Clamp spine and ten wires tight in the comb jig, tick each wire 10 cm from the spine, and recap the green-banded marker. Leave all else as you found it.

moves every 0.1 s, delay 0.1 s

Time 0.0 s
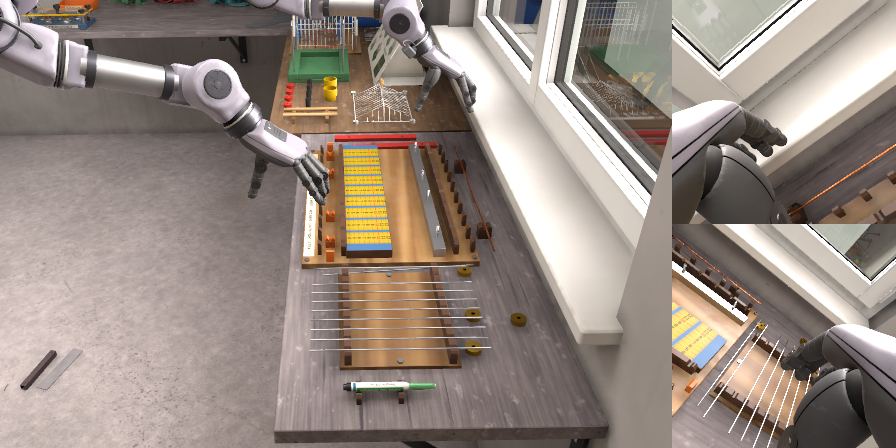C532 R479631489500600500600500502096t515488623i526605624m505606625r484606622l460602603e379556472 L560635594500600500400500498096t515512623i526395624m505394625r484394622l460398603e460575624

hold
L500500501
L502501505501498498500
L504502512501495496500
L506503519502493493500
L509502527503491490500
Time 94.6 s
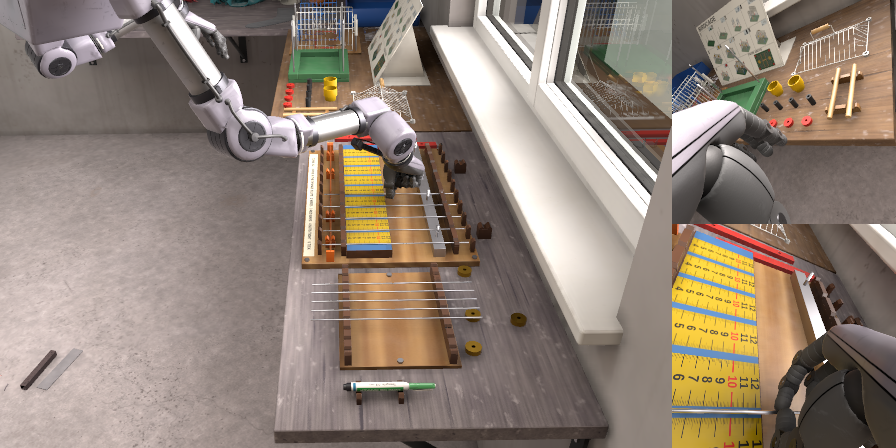C532 R531680570488599502546504589000t515540608i521551610m505544568r488541560l473539555e457613510 L406636689500600500424500434096t515512623i526395624m505394625r484394622l460398603e331611620

Rt500499500
Rt500499500i500502500
Rt500498500i500502500
Rt500495500i500506500
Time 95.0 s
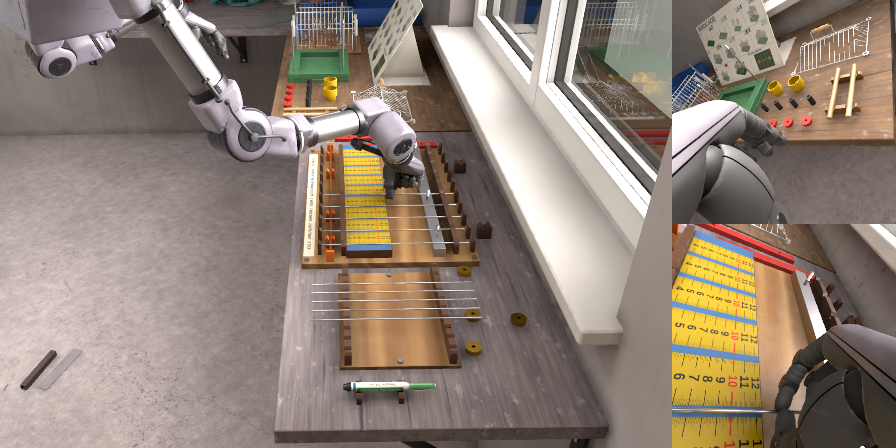C532 R531680569488599501546504589000t515539608i521552610m505544568r488541560l473539555e457613510 L406637689500600500424500434096t515512623i526395624m505394625r484394622l460398603e331611620

Rt501494500i501508500m500500503r500499503l500499502
Rt500496500i500506500m500500505r500499505l500499503
Rt500498500m500500505r500499505l500499504
hold
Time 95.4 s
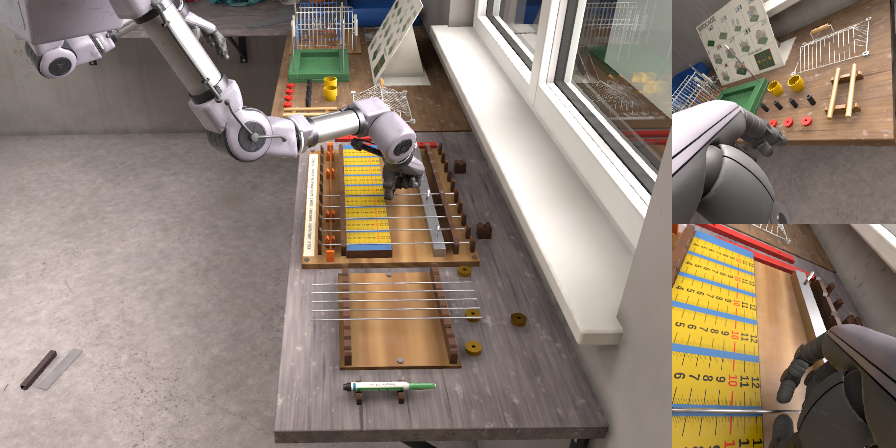C532 R531680569488599501546504589003t515533608i522560610m505543570r489540562l473538557e457613510 L406637689500600500424500434096t515512623i526395624m505394625r484394622l460398603e331611620

Rm500500502r500500502
R500495500
R500485500
R502476492501500500500
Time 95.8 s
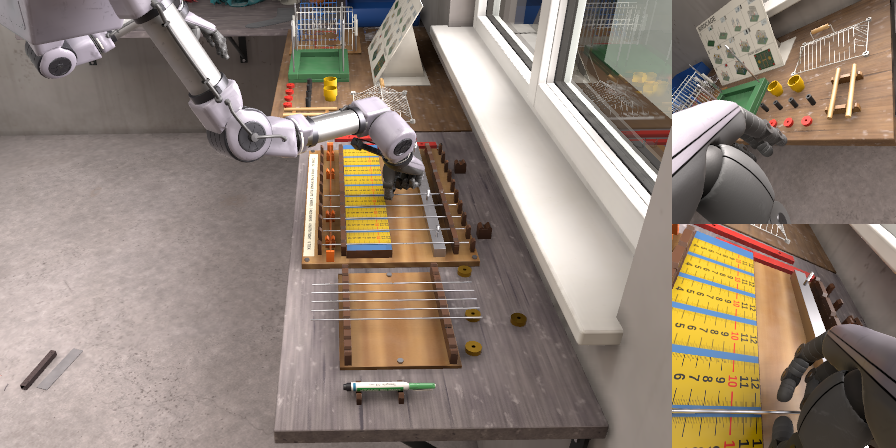C532 R531679569488599502546504589004t515533608i522560610m505543574r489540566l473537559e457613510 L406637689500600500424500434096t515512623i526395624m505394625r484394622l460398603e331611620

R505471477502499500500
R507474458503499500500
R509480444504499499500
R508487437505498499500
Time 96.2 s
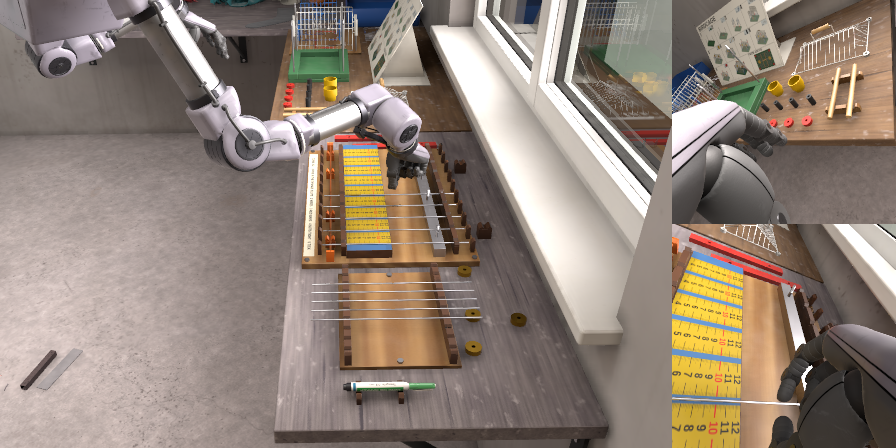C532 R533668560489599504545501589004t515533608i522560610m505543574r489540566l473537559e458613497 L406636689500600500424500434096t515512623i526395624m505394625r484394622l460398603e330611621

R507490436505498500500
R506491435505499500500
R504494435505499500500
R501497435505500500500
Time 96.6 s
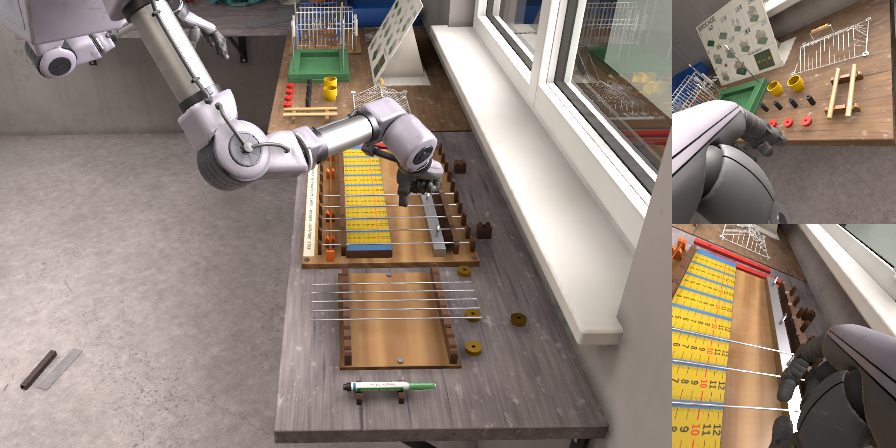C532 R536663533490599511543495590004t515533608i522560610m505543574r489540566l473537559e462603466 L406637689500600500424500434096t515512623i526395624m505394625r484394622l460398603e330611621

R499499433505500500500
R497502433504500500500
R495504435503501500500
R492506437503501500500
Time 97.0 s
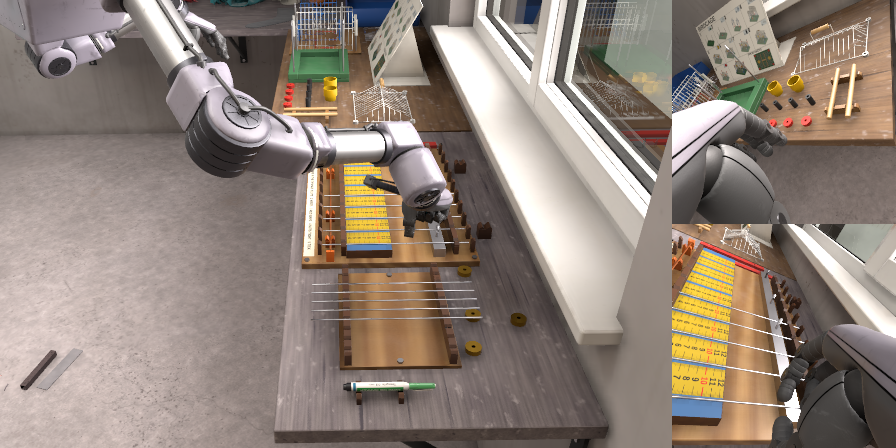C532 R536662504491598517543489590004t515533608i522560610m505543574r489540566l473537559e466582443 L406637689500600500424500434096t515512623i526395624m505394625r484394622l460398603e330611621

R490509437503502500500
R488511439503502500500
R486513444503502500500
R489515458
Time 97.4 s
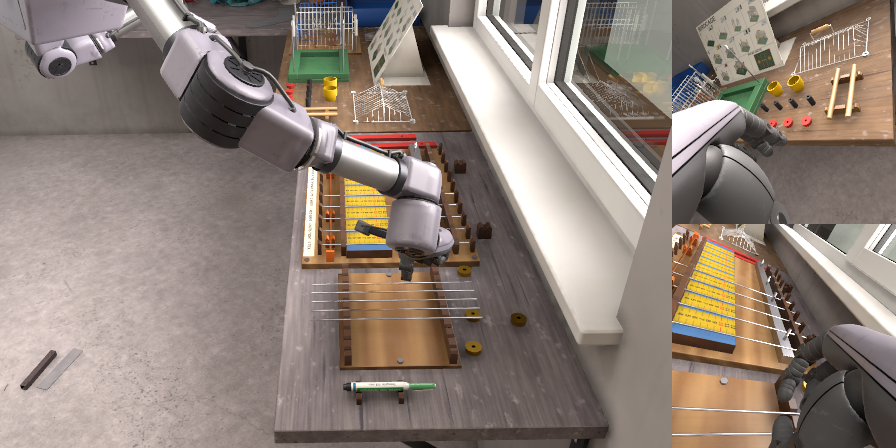C532 R532666476492598521545485588004t515533608i522560610m505543574r489540566l473537559e468570436 L406637689500600500424500434096t515512623i526395624m505394625r484394622l460398603e330611621

R493518474
R496515490
R498508498
R500502500
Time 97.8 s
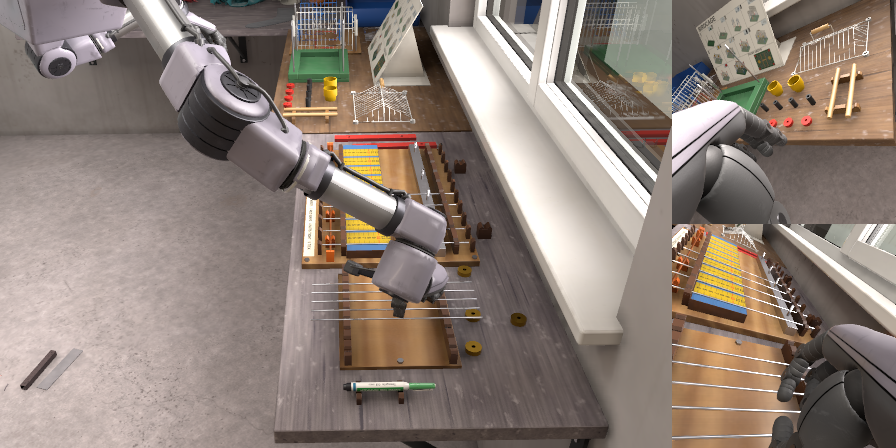C532 R529673464493597523546483587004t515533608i522560610m505543574r489540566l473537559e466575439 L406637689500600500425500434096t515512623i526395624m505394625r484394622l460398603e331611620

hold
hold
hold
hold
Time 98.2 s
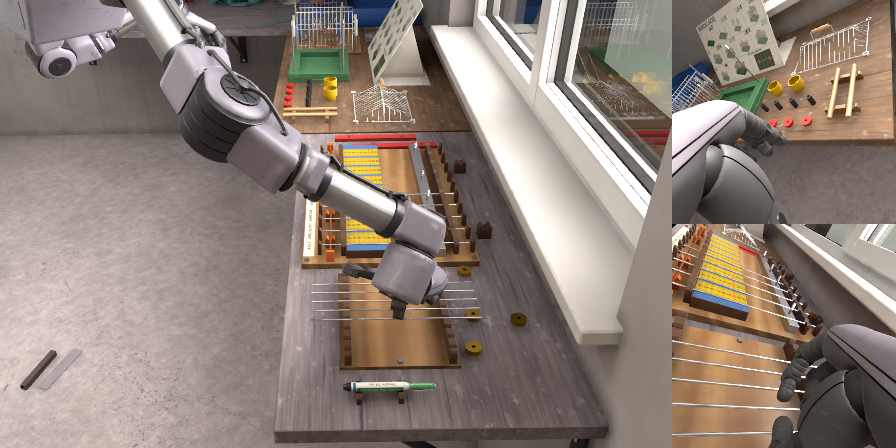C532 R529673464492597522546484587004t515533608i522560610m505543574r489540566l473537559e466576439 L406637689500600500424500434096t515512623i526395624m505394625r484394622l460398603e331611620

hold
R500500501
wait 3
R500509499
R499517499
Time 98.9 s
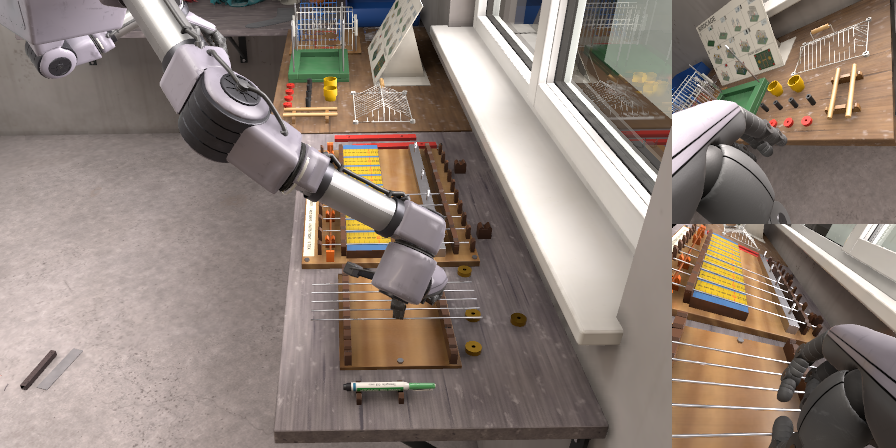C532 R529673464492597522546484587004t515533608i522560610m505543574r489540566l473537559e466576439 L406637689500600500424500434096t515512623i526395624m505394625r484394622l460398603e331611620

R499519500500501500500
R500516500
R500510500
hold
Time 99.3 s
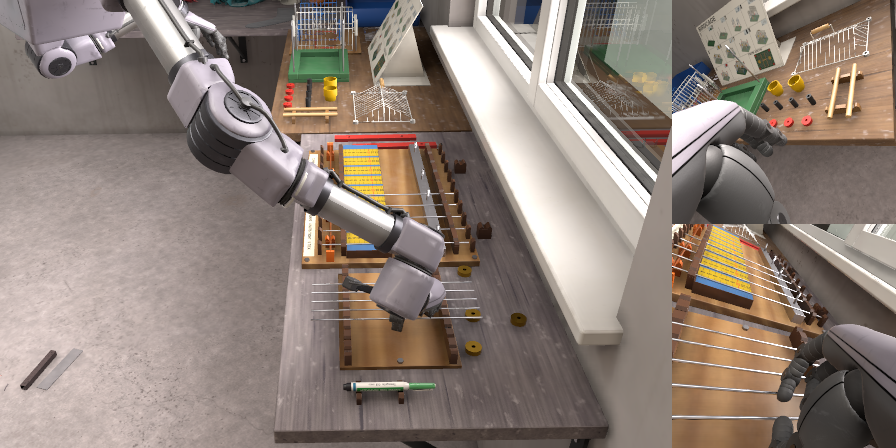C532 R529680464493597522547484587004t515533608i522560610m505543574r489540566l473537559e467584445 L406636689500600500425500434096t515512623i526395624m505394625r484394622l460398603e331611620

hold
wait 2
Rt500502500i500498500
Rt500505500i499495500
hold
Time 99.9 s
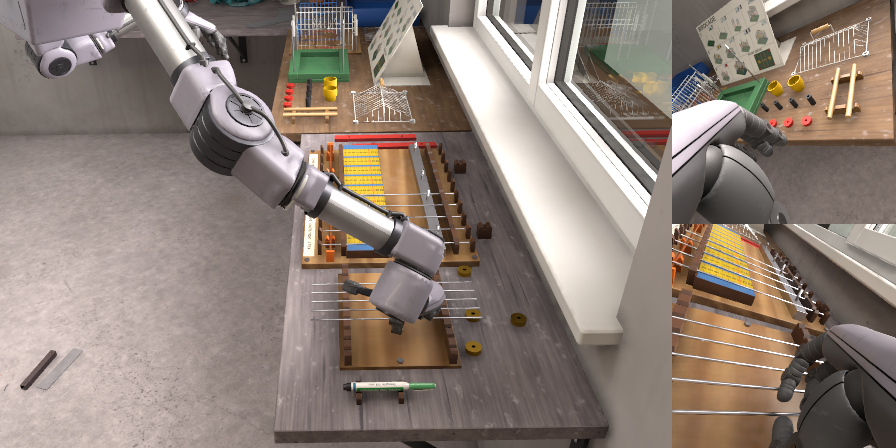C532 R529681464493597522547484587004t515533608i522560610m505543574r489540566l473537559e467584446 L406637689500600500424500434096t515512623i526395624m505394625r484394622l460398603e331611620

Rt500504500i499495500
Rt500503500i499495500
Rt500503500i499495500
R500498499t500503500
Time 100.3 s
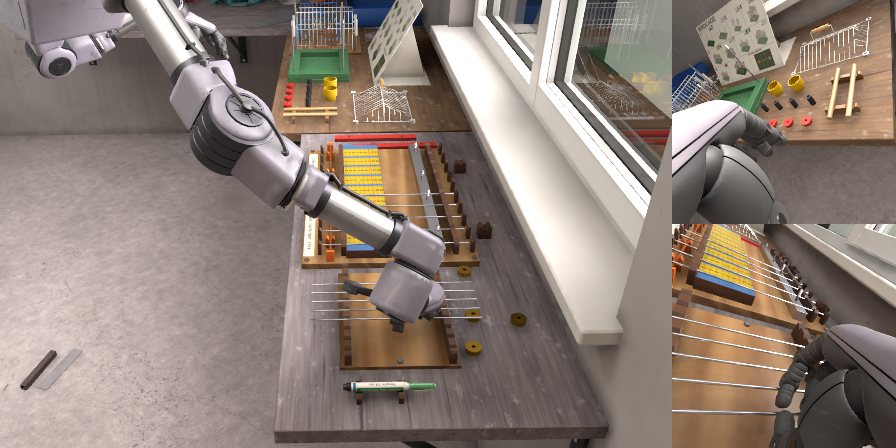C532 R529681464493597522547484587000t515538608i521554610m505543574r489540566l473537559e467584446 L406637689500600500424500434096t515512623i526395624m505394625r484394622l460398603e331611620

R501490499t500500499i500499499
R501479500t501502498i500497497m500500499r500500499
R500468501t501503498i500496497m500500497r500500497l500500498
R500464505
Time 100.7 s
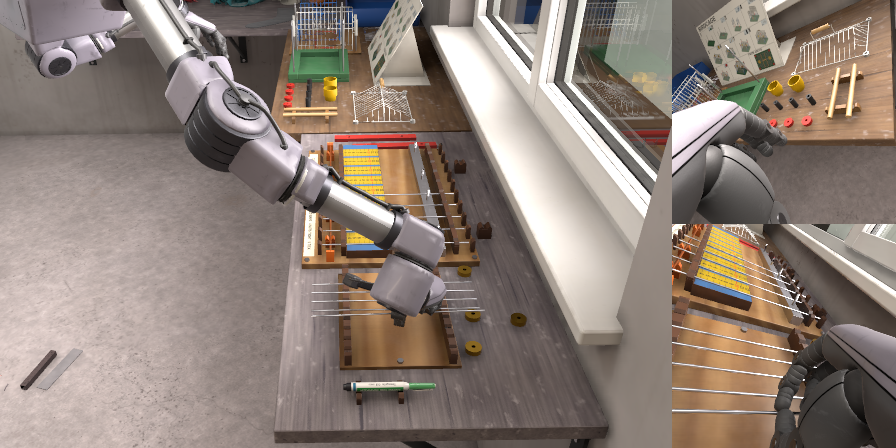C532 R529677464493597522547484587000t515539608i521551610m505543574r489540566l473537559e466580441 L406636689500600500424500434096t515512623i526395624m505394625r484394622l460398603e331611621

R502470525500498501500m500500497r500500497l500500497
R503478546500497502500m500500497r500500497
R503485558500497503500t501504498m500500497r500501498l500501498
R504491559499497503500
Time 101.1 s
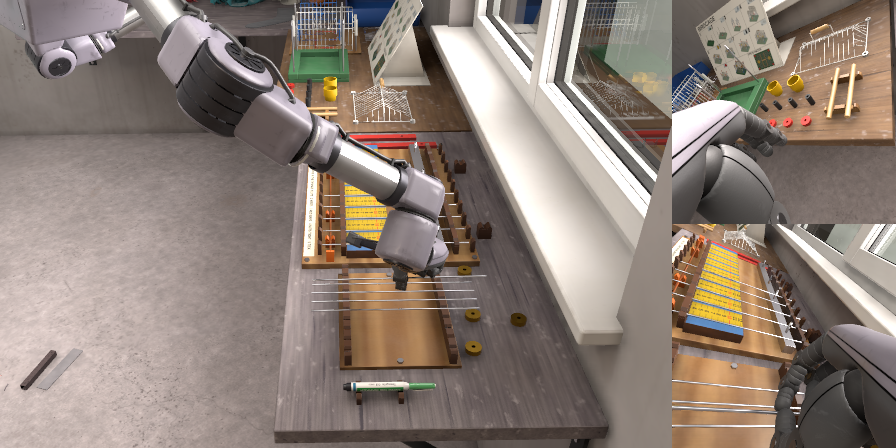C532 R530664474491597521545485588000t515539608i521551609m505544570r489540562l473537556e469564434 L406637689500600500425500434096t515512623i526395624m505394625r484394622l460398603e331611620

R504493561499497502500
R503494563499498501500
R503496562498499500500
R503498562497500499500
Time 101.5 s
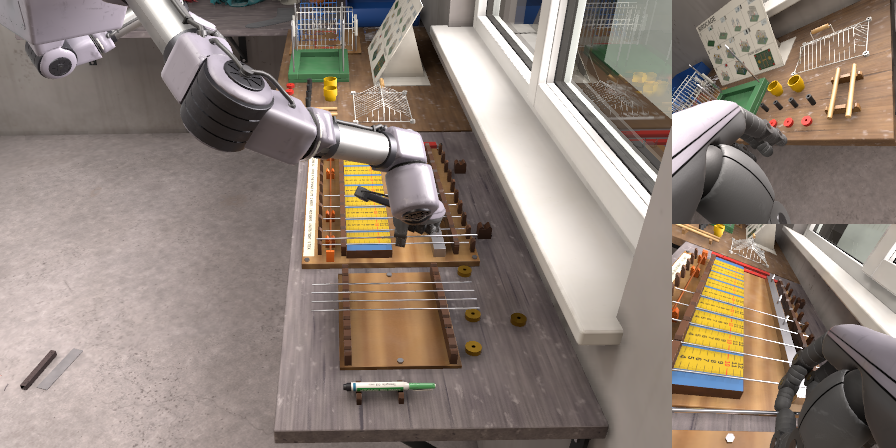C532 R531660500486597519542488590000t515539608i521551609m505543568r489541561l473538555e467574438 L406637689500600500425500434096t515512623i526395624m505394625r484394622l460398603e331611620

R503499561497500499500
R502500560497500499500
R502502561496501499500
R501503561496501499500
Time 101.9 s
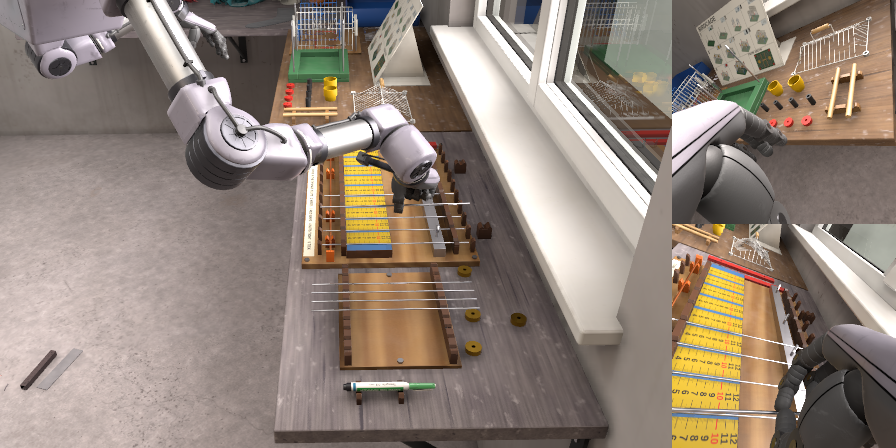C532 R531660527487598515541492591000t515539608i521551609m505543568r489541561l473538555e462596455 L406637689500600500425500434096t515512623i526395624m505394625r484394622l460398603e331611620

R501504562496501498500
R500505561495502497500
R499506561495502497500
R499508561495502498500
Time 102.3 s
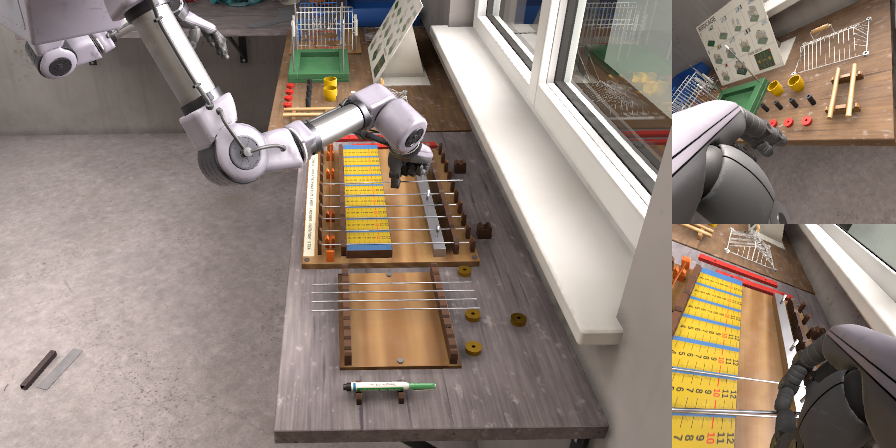C532 R532661553489599509543496590000t515539608i521551609m505543568r489541561l473538555e459611485 L406637689500600500425500434096t515512623i526395624m505394625r484394622l460398603e331611620

R500509557495503498500
R499511553496503497500
R498515535497501498500
R499518515
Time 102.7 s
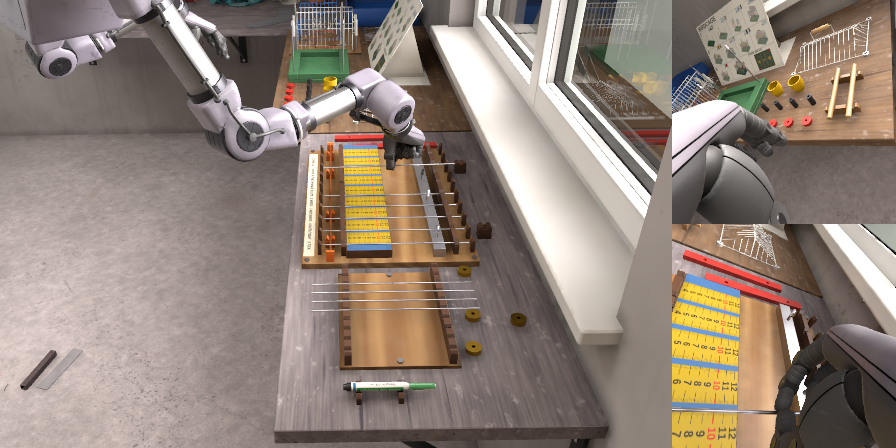C532 R531665578492600503546501589000t515539608i521551609m505543568r489541561l473538555e456613514 L406636689500600500425500434096t515512623i526395624m505394625r484394622l460398603e331611620

R501512502499500499500
R501504499
hold
hold
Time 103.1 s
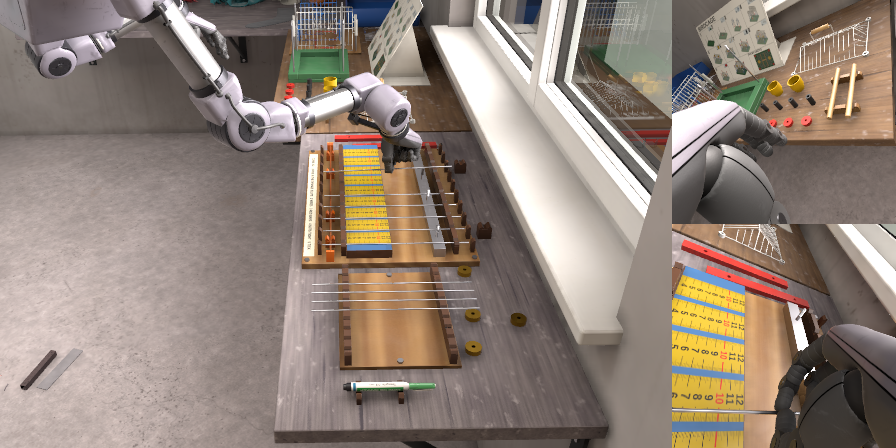C532 R531670582493600501546502589000t515539608i521551609m505543568r489541561l473538555e456612519 L406637689500600500424500434096t515512623i526395624m505394625r484394622l460398603e331611620

hold
R500500500
R500504500
R500510500500500502500
R500514500500500503500
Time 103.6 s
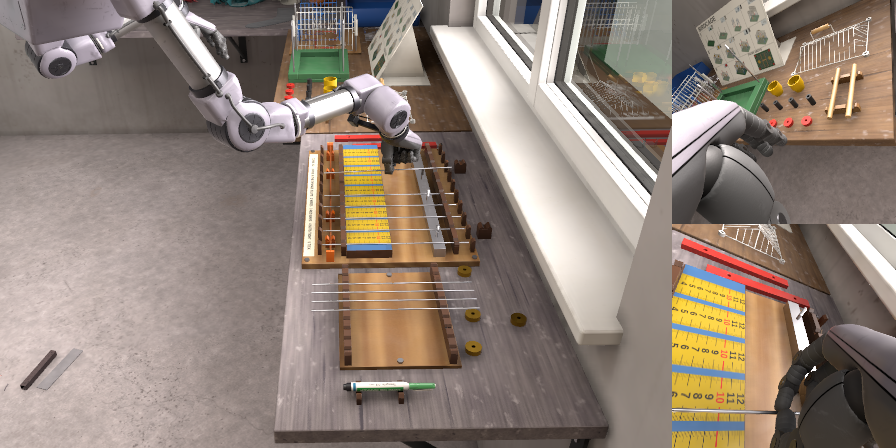C532 R531671582492600502546502589000t515539608i521551609m505543568r489541561l473538555e456612519 L406637689500600500424500434096t515512623i526395624m505394625r484394622l460398603e331611620

R501516500500500502500
R500517500
R500514500500500501500
R500509500
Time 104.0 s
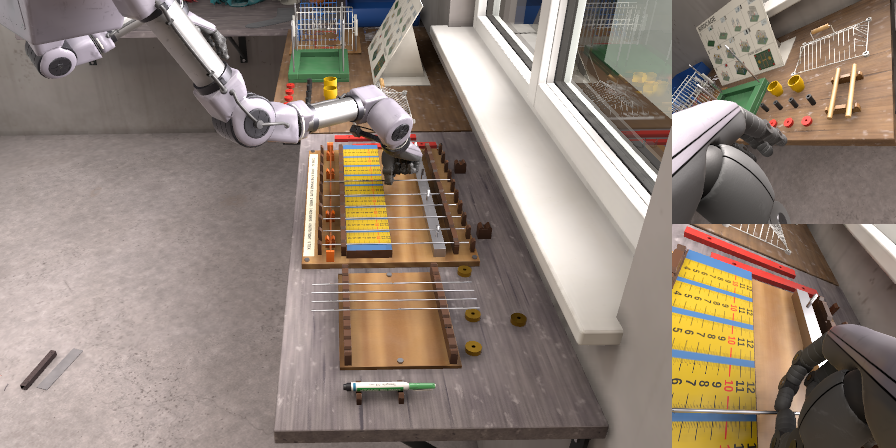C532 R531678582489599501546504589000t515539608i521551609m505543568r489541561l473538555e458611521 L406637689500600500424500434096t515512623i526395624m505394625r484394622l460398603e331611620

hold
hold
hold
Rt501502499i500498499r500500499
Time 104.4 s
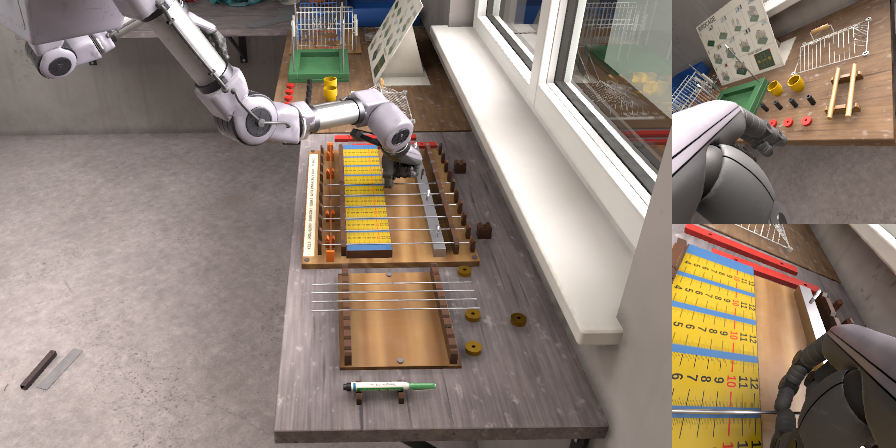C532 R531680582489599502546504589000t515539608i521551609m505543568r489541561l473538555e459610521 L406637689500600500424500434096t515512623i526395624m505394625r484394622l460398603e331611620

Rt500499500i500499500r500501500
Ri500501500r500500501
Rt500499500r500500501
Rt500499500i500502500
Rt500498500i500502500
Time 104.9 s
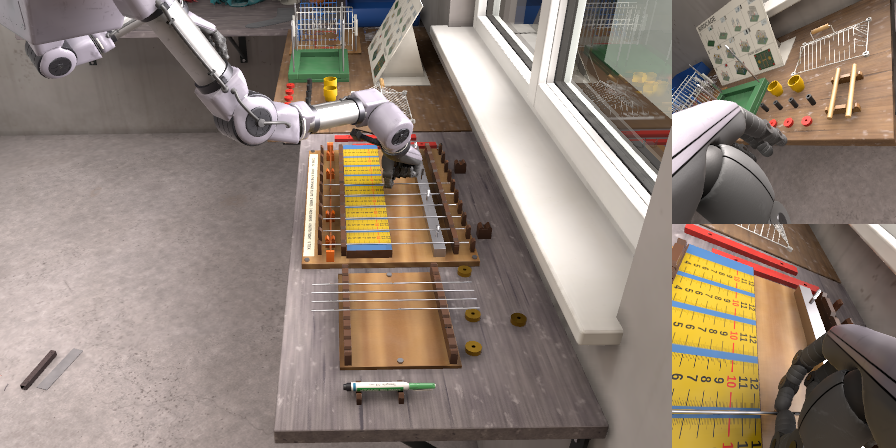C532 R531680582489599502546504589000t515539608i521551610m505543568r488541561l473538555e459610521 L406637689500600500424500434096t515512623i526395624m505394625r484394622l460398603e331611620

Rt500495500i500505500
Rt501494500i501508500m500500503r500499502l500500502
Rt501496500m500500504r500499503l500499503
Rm500500505r500499504l500499503
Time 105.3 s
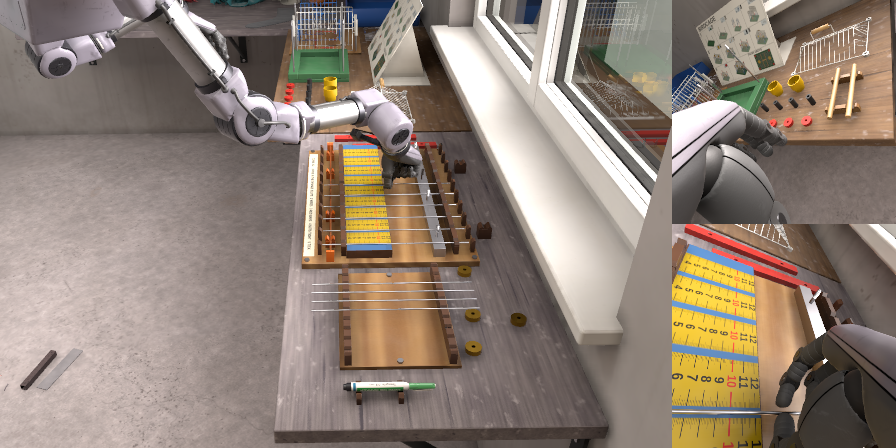C532 R531680582489599502546504589001t515534608i522556609m505543569r489541562l473538555e459610521 L406637689500600500424500434096t515512623i526395624m505394625r484394622l460398603e331611620

Ri500501500l500500502
Rm500500502
R500494500r500500501l500500501
R500484500
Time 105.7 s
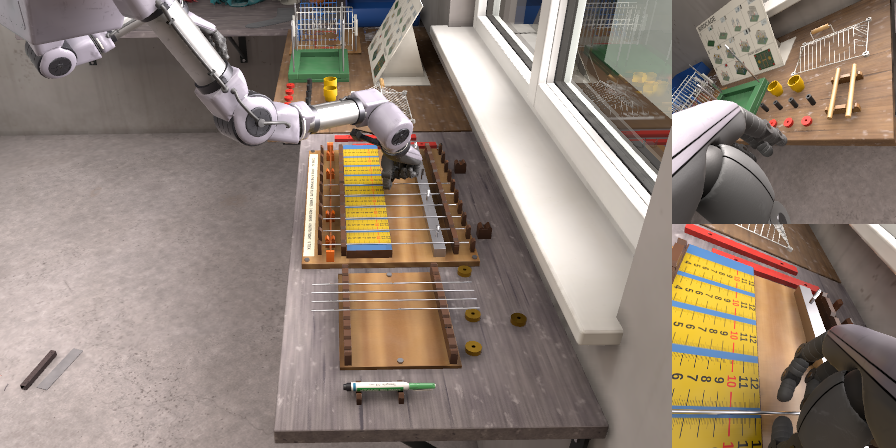C532 R531680582489599502546504589004t516532608i522560610m505543573r489540565l473538559e459610521 L406637689500600500424500434096t515512623i526395624m505394625r484394622l460398603e331611620

R501475491501500500500
R502470476503499500500
R503475457505499500500
R504481442506499500500
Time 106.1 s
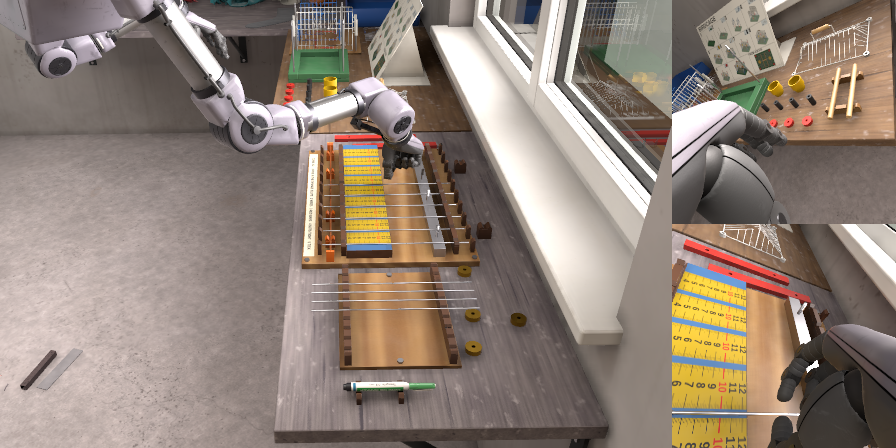C532 R531670578489599504546502589004t516532608i522560610m505543574r489540566l473538559e457612514 L406636689500600500424500434096t515512623i526395624m505394625r484394622l460398603e330611621

R503486434506499500500
R502489431506499500500
R501492431506499500500
R500495431506499500500
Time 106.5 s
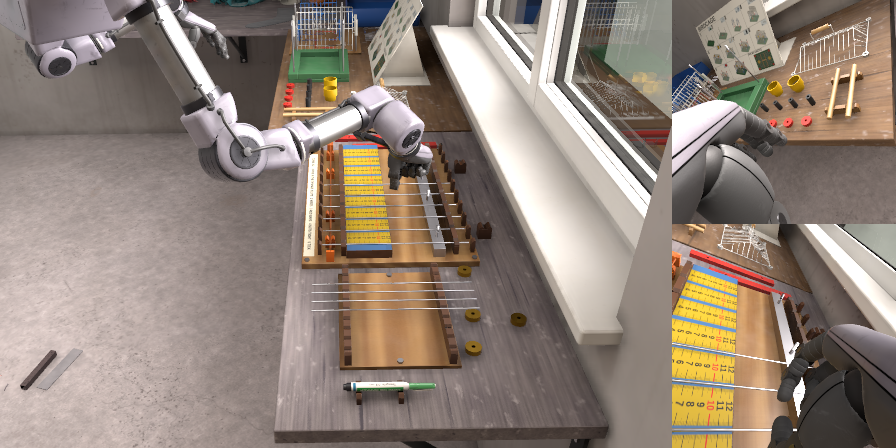C532 R533663551490599512544494589004t516532608i522560610m505543574r489540566l473538559e459611483 L406636689500600500424500434096t515512623i526395624m505394625r484394622l460398603e330611621

R499498432505500500500
R498500431504500500500
R497502431504500500500
R497505432503501501500
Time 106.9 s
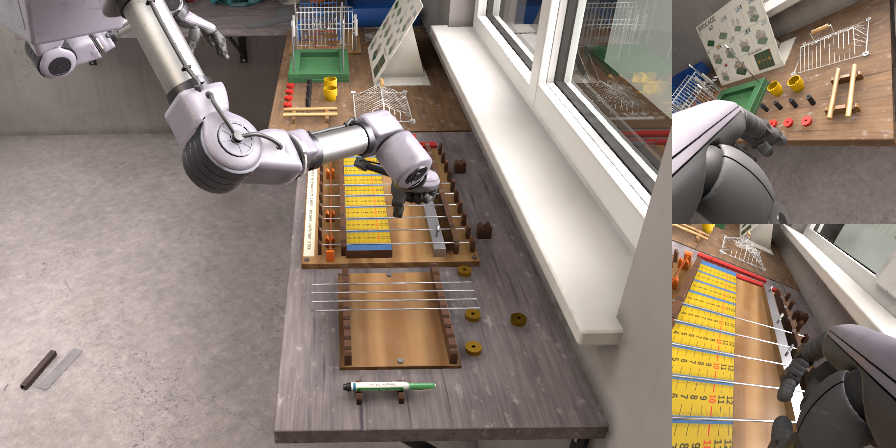C532 R532662521491598519544487589004t516532608i522560610m505543574r489540566l473538559e462593451 L406637689500600500424500434096t515512623i526395624m505394625r484394622l460398603e330611621

R496507432502501501500
R494509433502501500500
R494510437501502500500
R493512440501502500500
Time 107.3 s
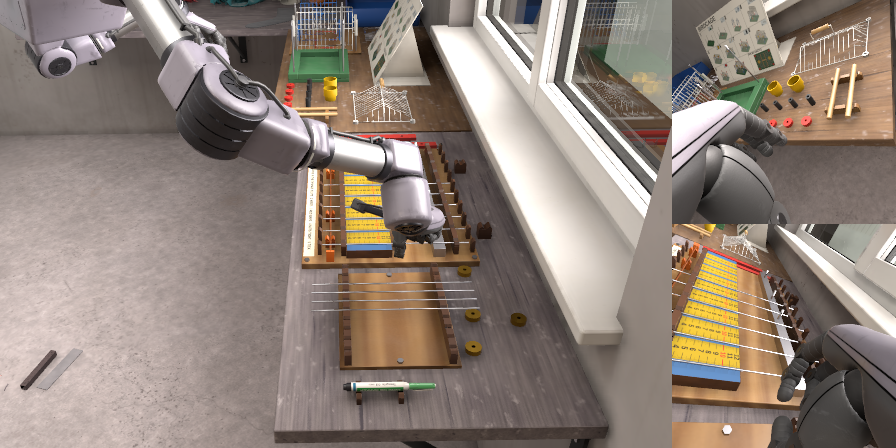C532 R531665492492597522545484588004t516532608i522560610m505543574r489540566l473538559e466573437 L407637689500600500424500434096t515512623i526395624m505394625r484394622l460398603e330611621

R494514451
R497517472500500500500
R498515489
R499508498
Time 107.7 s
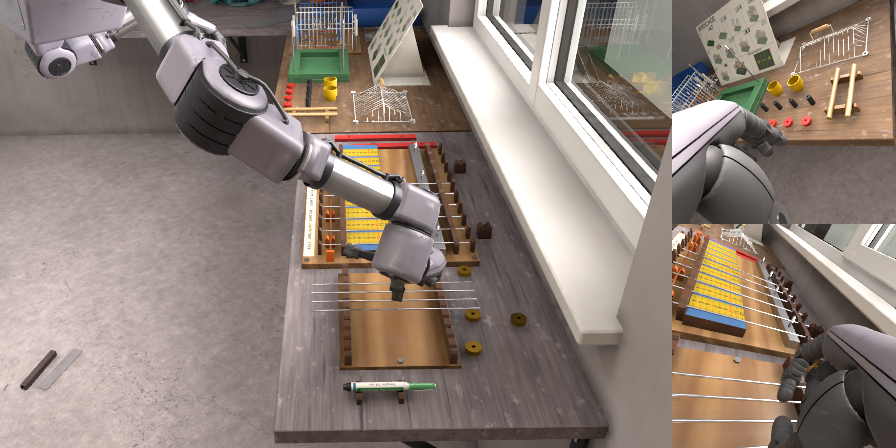C532 R529671471493597523547483587004t516532608i522560610m505543574r489540566l473538559e466573437 L406637689500600500424500434096t515512623i526395624m505394625r484394622l460398603e330611620

R500502499
hold
hold
R500509500
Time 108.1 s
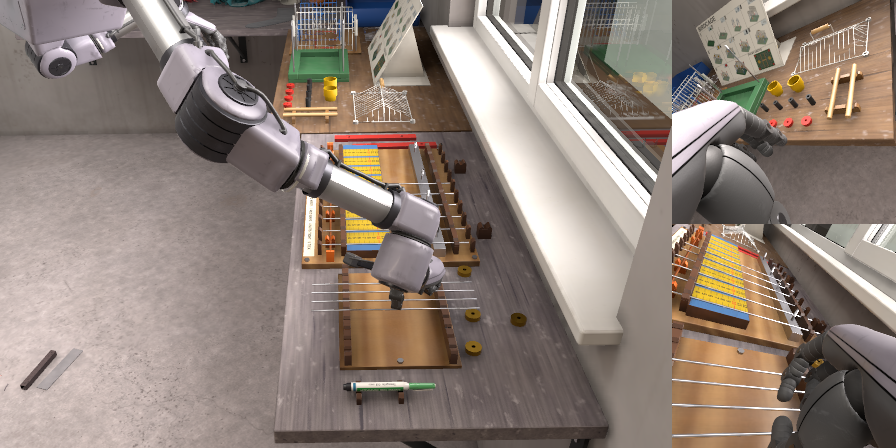C532 R529673470492597522546484587004t516532608i522560610m505543574r489540566l473538559e465576438 L406637689500600500424500434096t515512623i526395624m505394625r484394622l460398603e331611620

R499517498
R499520499
R500517499
R500509500
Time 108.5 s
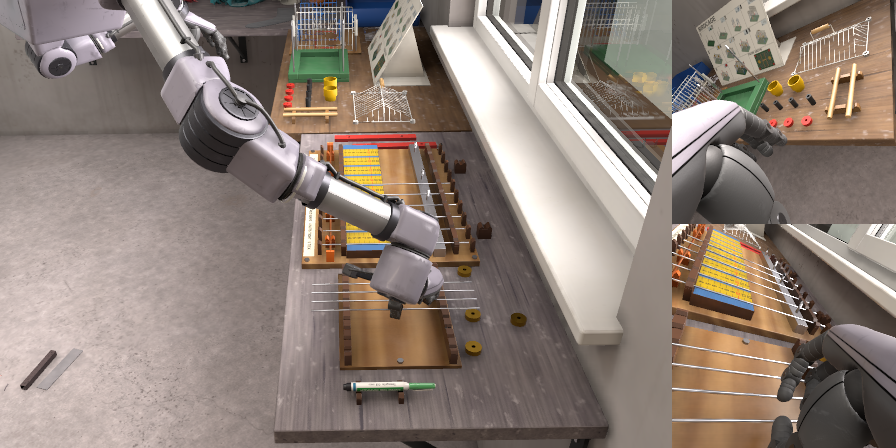C532 R528679470492597523546484587004t516532608i522560610m505543574r489540566l473538559e465582443 L406637689500600500425500434096t515512623i526395624m505394625r484394622l460398603e331611620

R500503500
hold
hold
Rt500501500i500498500
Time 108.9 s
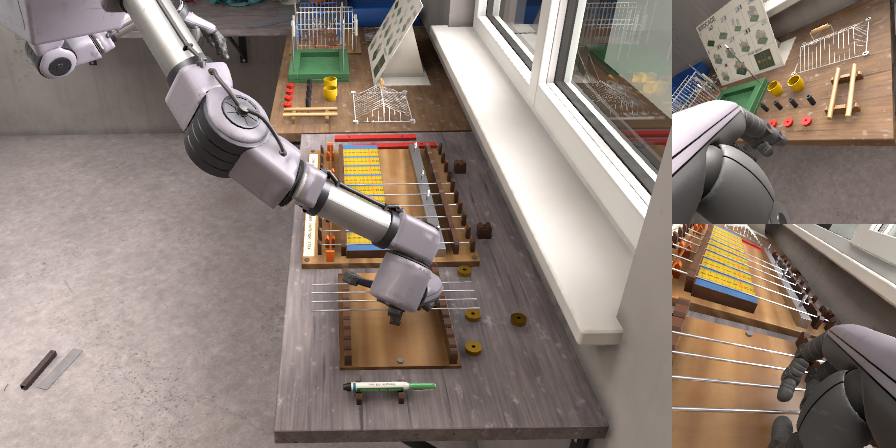C532 R529681470492597522546484587004t516532608i522560610m505543574r489540566l473538559e465585445 L406637689500600500424500434096t515512623i526395624m505394625r484394622l460398603e331611620

Rt500505500i500495500
hold
Ri500495500
Rt500503500i500495500
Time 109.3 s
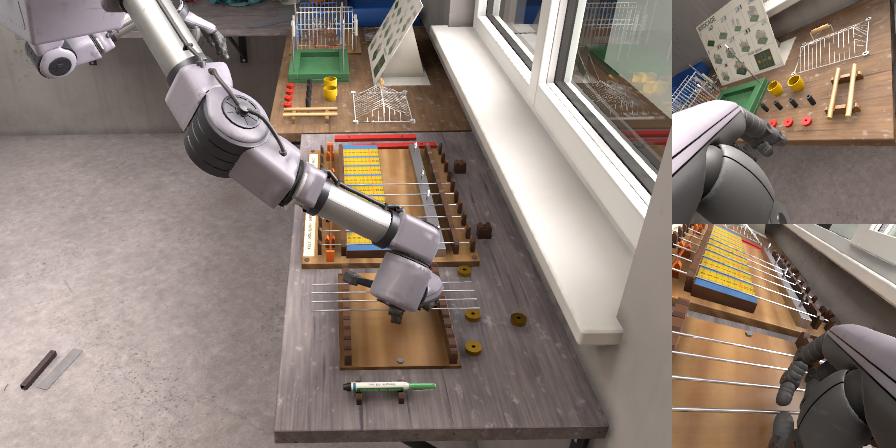C532 R529681470492597522546484587000t516537608i522556610m505543574r489540566l473538559e465584445 L406637689500600500424500434096t515512623i526395624m505394625r484394622l460398603e331611620

Ri500495500
Rt500503500i500496500
Rt500503500
R500498500t500499500i500499500
